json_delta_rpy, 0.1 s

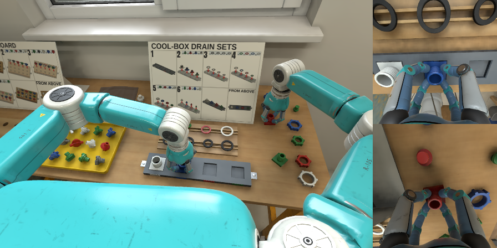R 555 -386 24, 1 0 -100, -82 -57 0, 25, tips 0 -19 123, 19 0 123, 0 19 123, -19 0 123. L 334 -59 34, 1 0 -100, 63 -78 0, 32, tips 0 24 123, 22 0 123, 0 -21 122, -22 0 123. Base. Camera 33 -142 630, 62 11 -78, 8 -99 -8

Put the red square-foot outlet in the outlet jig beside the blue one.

{"right": {"position": {"x": -0.9, "y": 0.3, "z": 7.7}, "grip": 0.16, "thumb": {"thumb_x": 0.0, "thumb_y": 2.6, "thumb_z": -1.7}, "index": {"index_x": -3.6, "index_y": 0.0, "index_z": -2.0}, "middle": {"middle_x": 0.0, "middle_y": -3.5, "middle_z": -2.0}, "ring": {"ring_x": 3.9, "ring_y": 0.0, "ring_z": -2.3}}, "left": {"position": {"x": -0.1, "y": -0.3, "z": 10.6}, "rotation": {"roll": 0.0, "pitch": 0.1, "yaw": 0.3}, "grip": 0.39, "thumb": {"thumb_x": 0.0, "thumb_y": 1.1, "thumb_z": 0.0}, "index": {"index_x": 1.5, "index_y": 0.0, "index_z": 0.0}, "middle": {"middle_x": 0.0, "middle_y": -1.6, "middle_z": 0.0}, "ring": {"ring_x": -1.4, "ring_y": 0.0, "ring_z": 0.0}}}
